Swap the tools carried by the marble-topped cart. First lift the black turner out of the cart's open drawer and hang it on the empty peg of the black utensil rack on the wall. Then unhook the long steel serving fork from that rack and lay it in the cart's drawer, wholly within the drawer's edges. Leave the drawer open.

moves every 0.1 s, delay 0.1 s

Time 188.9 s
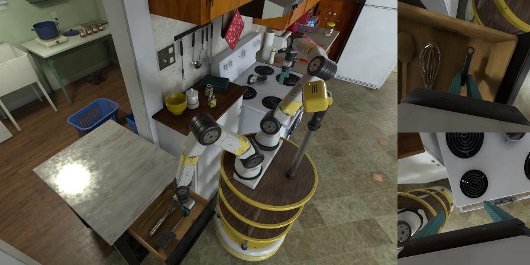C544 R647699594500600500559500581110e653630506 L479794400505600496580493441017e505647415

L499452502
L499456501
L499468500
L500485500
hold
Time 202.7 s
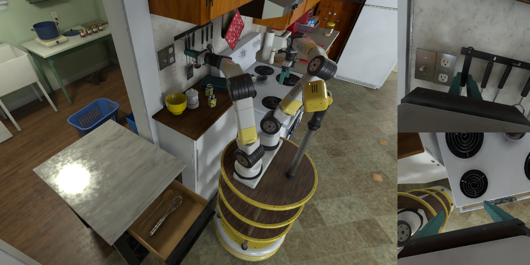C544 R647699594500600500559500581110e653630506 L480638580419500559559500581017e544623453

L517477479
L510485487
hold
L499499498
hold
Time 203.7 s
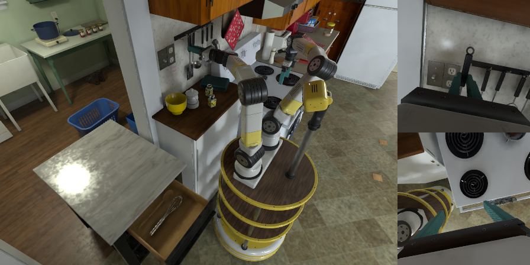C544 R647699594500600500559500581110e653630506 L484628568420499560560506580017e553621442

L480490453487505510500
L481495451486505509500
R500499499 L482501451485506508500
L483507450485506506500
L485512450485506505500
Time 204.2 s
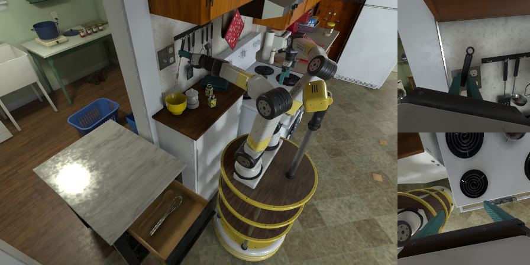C544 R647699594500600500559500581110e653630506 L473626543427502568564537567017e570623424

L488516451485506504500
L489521452485506502500
L491526453486506501500e515505492
L493529453486506500500e509505491
L495531455486506499500
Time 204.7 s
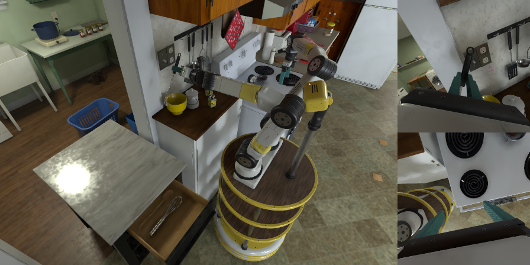C544 R647699594500600500559500581110e653630506 L467637517435518574568557546017e582626416

L495534456485506498500
L496535457486506497500
L497536457486505497500
L499537459487505497500
L500539460487505496500
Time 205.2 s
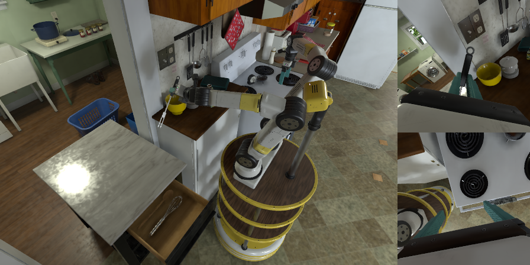C544 R647699594500600500559500581110e653630506 L465656493444540573574563522017e585628414

L501540461487505496500
L502540461487505496500
L502541462487504495500
L503542463487504495500
L503543463487504495500
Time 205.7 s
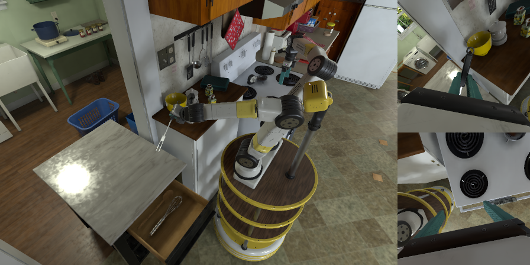C544 R647699594500600500559500581110e653630506 L465679472455561565580560500017e583627415

L504543463488504495500
L505543464488504494500
L505542465488504494500
L505543465488504495500
L506544465488505495500
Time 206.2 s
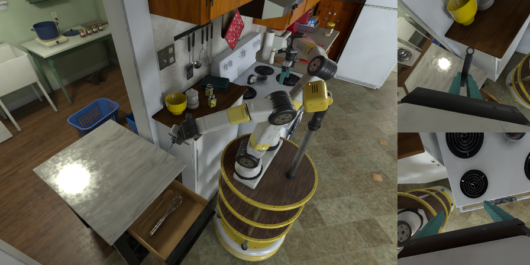C544 R647699594500600500559500581110e653630506 L467703452467578553585550480017e575624419

L506544465488504495500
L507543466488504495500
L507543466489504494500
L507543465489504494500
L507544466488504495500
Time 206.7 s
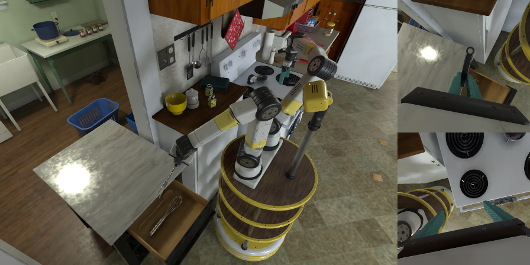C544 R647699594500600500559500581110e653630506 L470728434479590537587535464017e561623423

L508543467488504495500
L508543466489504495500
L508543466489504495500
L508543466489504495500
L509542466489505496500
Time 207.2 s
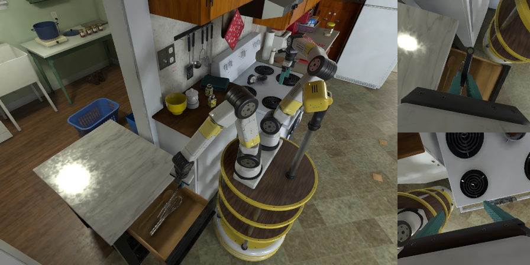C544 R647699594500600500559500581110e653630506 L474752415491598519585517451017e540625429

L508541466490505496500
L507538467491504496500
L507533471492504497500
L506525478493504498500
L503513487
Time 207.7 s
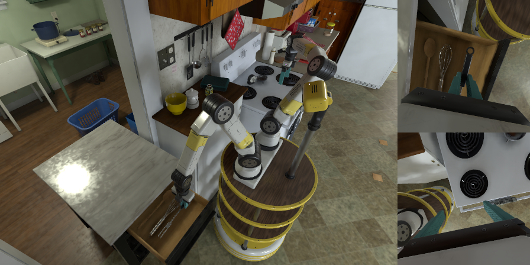C544 R647699594500600500559500581110e653630506 L477773398499600503581502442017e518634431

hold
L501499500500500500500
hold
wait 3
L500500500
hold
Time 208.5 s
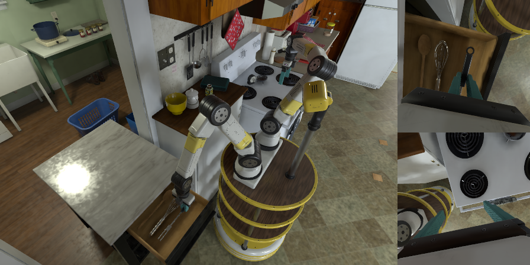C544 R647699594500600500559500581110e653630506 L478775396500600500581500441017e514636431

hold
hold
L501516500
L501534500
L500545499
